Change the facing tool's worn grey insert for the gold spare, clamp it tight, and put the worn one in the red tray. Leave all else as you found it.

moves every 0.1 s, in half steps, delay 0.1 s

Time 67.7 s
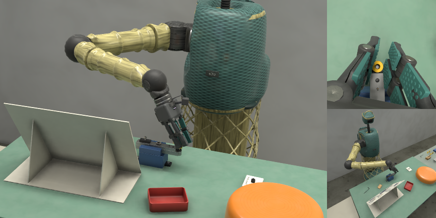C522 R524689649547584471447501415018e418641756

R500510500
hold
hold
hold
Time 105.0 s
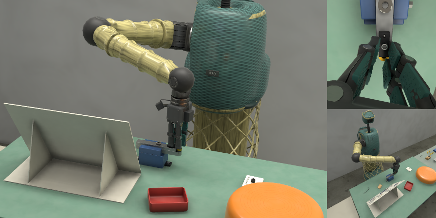C522 R520690650500600500555500583017e439617738

R505496511500414500500
R504498513499396498500e487516506
R500500515500394500500e485522507
R498500513502396499500e487520506
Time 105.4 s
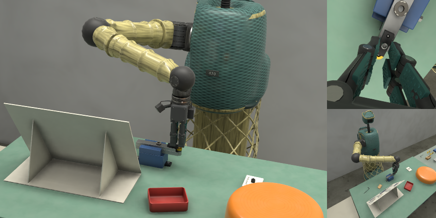C522 R520689653500600500498500600017e437620739

R495500512502396499500e489514505
R495498512500396500500e488510508
R493500511500394500500e488512508
R490500507502396499500e488514508
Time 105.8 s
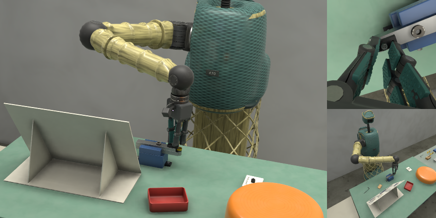C522 R519689655500600499428500570017e435623741

R489500505502398499500e488514508
R489500504500400500500e488514508
R488500502500400500500e493510504
R487500500502400499500e493512504
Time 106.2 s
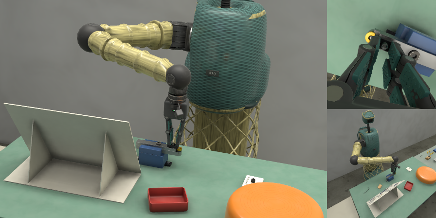C522 R517689656500600500400500501017e432626742

R488500495502402499500e496512501
R489500493500400500500e496512501
R491498492500400500500e498508501
R493498492500400500500e501508497
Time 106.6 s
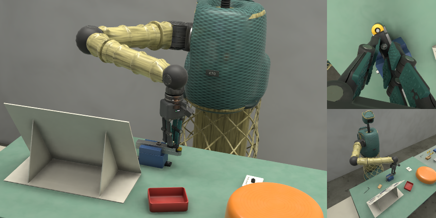C522 R514689655500600500425500434017e432628743

R495498489500400500500e501508497
R496500489500400500500e503514495
R498500488502400499500
R502502487502400499500
